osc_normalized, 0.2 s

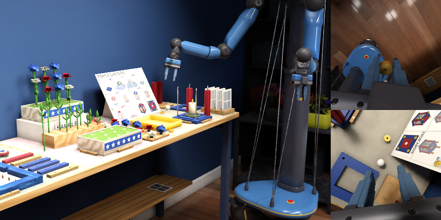R 612 -423 1041, 34 14 -93, 81 -54 21, 42. L 387 371 1008, 6 2 -100, 83 -55 3, 24. Base. Camera 2373 1709 1425, -62 -76 -21, -78 63 0

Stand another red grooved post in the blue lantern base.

[0.023, -0.329, -0.027, 0.138, 0.025, -0.375, 0.09, 0.000, 0.000, 0.000, 0.000, 0.000, 0.000, 0.99, 0.000, 0.000, 0.000]
